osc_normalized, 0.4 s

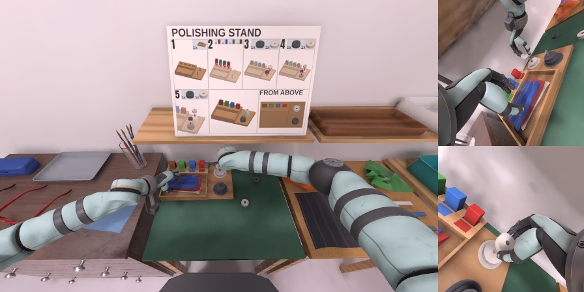R 591 -5 85, 7 10 -99, 100 0 7, 35, tips 13 13 104, 17 62 105, 3 61 105. L 458 181 118, 22 -13 -97, -84 48 -26, 36, tips 13 -15 105, 18 -63 105, 3 -64 105. Base. Head 0 37. Camera 141 1 641, 72 0 -70, 0 -100 0

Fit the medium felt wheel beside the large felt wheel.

[0.001, -0.008, -0.010, 0.000, 0.000, 0.000, 0.49, 0.000, 0.000, 0.000, 0.000, 0.000, 0.000, 0.000, 0.000, 0.000, 0.000, 0.000, 0.000, 0.000, 0.000, 0.000, 0.10, 0.000, 0.000, 0.000, 0.000, 0.000, 0.000, 0.000, 0.000, 0.000, 0.000, 0.000, 0.000, 0.000, 0.000]
